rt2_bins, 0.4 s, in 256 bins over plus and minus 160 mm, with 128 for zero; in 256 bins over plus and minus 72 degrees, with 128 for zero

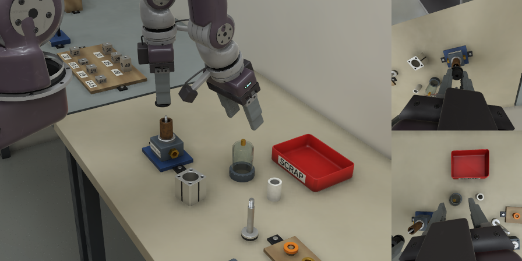R 496 -260 1005, 40 -7 -92, -16 -99 0, 56. L 459 -77 1006, 2 -1 -100, 71 71 0, 23. Base. Camera -362 -850 1587, 66 55 -51, 64 -77 0

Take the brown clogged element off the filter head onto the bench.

0 108 200 121 128 128 149 104 117 174 136 128 128 137 254 128 128 128
